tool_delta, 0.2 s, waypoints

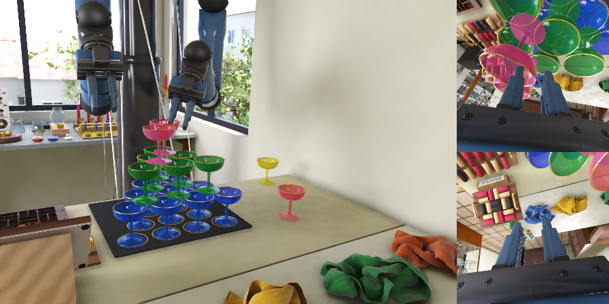R -261 98 771, 24 84 -49, 90 -1 43, 28. L -125 156 935, -17 80 -57, 98 19 -1, 28. Base. Camera 1070, 1 24 97, 100 -4 0

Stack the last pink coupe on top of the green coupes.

R490549507500500500500 L490504469499500499500 B500500500
